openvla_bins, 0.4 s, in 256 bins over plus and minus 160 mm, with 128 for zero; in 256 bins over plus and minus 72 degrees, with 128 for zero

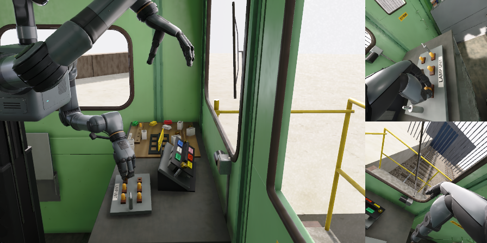R -39 -183 937, -1 95 31, 100 3 -5, 96, tips 17 -13 122, 29 106 123, 6 107 125, -18 107 121. L -232 210 1236, 2 95 31, -60 -24 77, 8, tips 17 -34 123, 24 -56 125, 6 -60 124, -14 -43 56. Base. Camera 639, 1 -95 -31

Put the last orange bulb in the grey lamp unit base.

128 128 128 128 128 128 255 128 128 128 128 128 128 128 128 128 128 128 128 128 128 128 128 128 128 63 128 133 128 129 121 128 128 122 128 128 129 132 128 128 128
